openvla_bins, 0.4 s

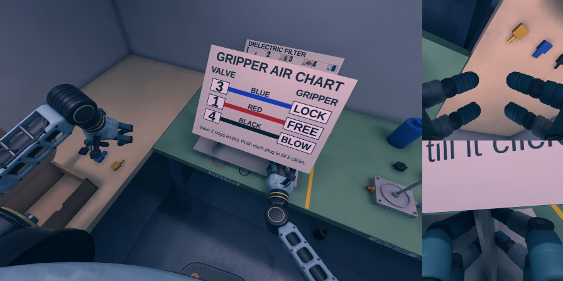R 261 78 692, 31 -70 64, 94 34 -8, 0, tips 18 -9 130, 19 4 130, -19 7 131, -19 -5 131. L -307 0 604, -7 34 94, -99 7 -10, 24, tips 19 20 109, 19 -20 109, -19 -20 109, -19 20 109. Base. Camera 663, 0 -62 -79

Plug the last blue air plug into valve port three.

127 131 131 126 131 126 0 128 128 128 128 128 128 128 128 128 128 128 128 128 128 128 128 128 128 54 128 128 128 128 128 128 128 128 128 128 128 128 128 128 128
